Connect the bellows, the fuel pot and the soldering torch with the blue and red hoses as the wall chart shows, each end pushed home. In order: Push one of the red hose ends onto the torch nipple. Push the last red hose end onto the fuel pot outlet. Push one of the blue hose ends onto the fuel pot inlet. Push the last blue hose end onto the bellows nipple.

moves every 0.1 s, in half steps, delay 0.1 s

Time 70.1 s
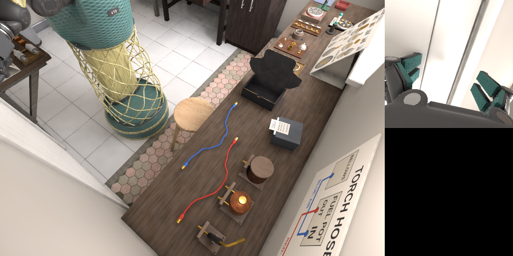C560 R368583331485511402599500485112e398489466

hold
B502500505
B508500517
B516500534
R510502499 B522501549
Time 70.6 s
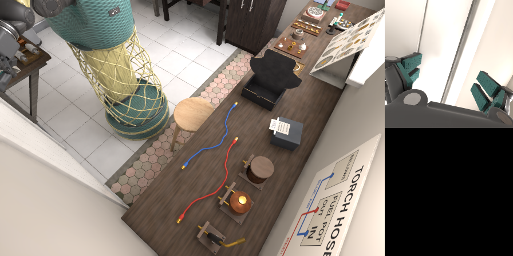C560 R376583330488511401599500488112e400489466

R510502499 B527502560
R507498502 B529502564
B530502565
B529502562
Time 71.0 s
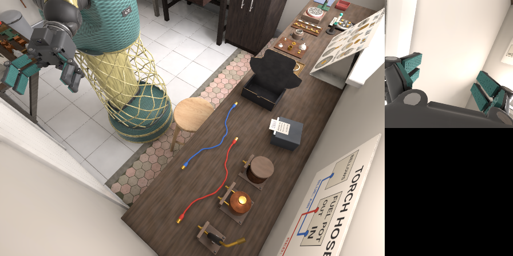C560 R423583327506511401600500506112e419489465

B526501554
B520501540
R502506495 B513500527
R492498501
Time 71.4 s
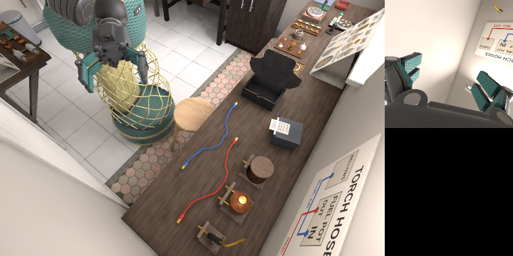C560 R458583330520511403598501520112e438490467

R486500496
hold
hold
hold
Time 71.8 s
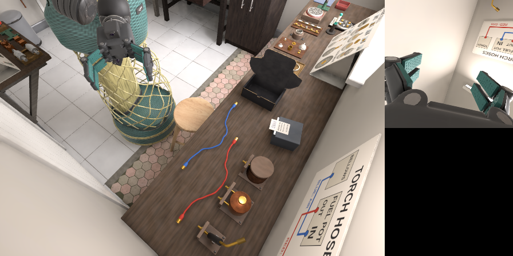C560 R460583331522511403598500522112e439489465

hold
hold
hold
hold
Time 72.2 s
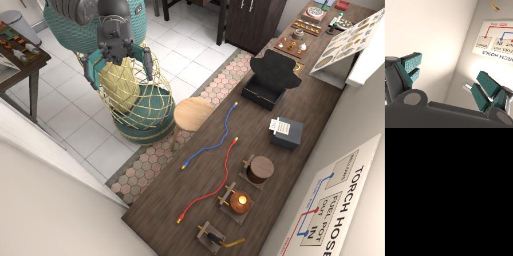C560 R461582332522510403598501522112e440489467

hold
R493506492
R498512494e499508515
R502522495e500518517
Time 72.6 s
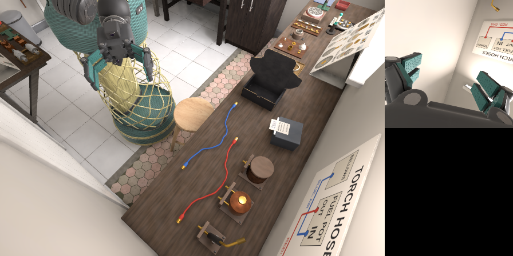C560 R461583331522511403598500522112e439489466

R506530500e497528516
R512536504e495534510
R510546505e497538503
R503554497e499540496
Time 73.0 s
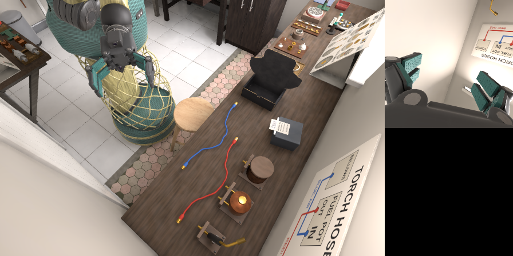C560 R461589331522511403598501522112e440495467

R497554492e495540498
R497550492e494540500
R499546496e493538505
R504542501e489538506
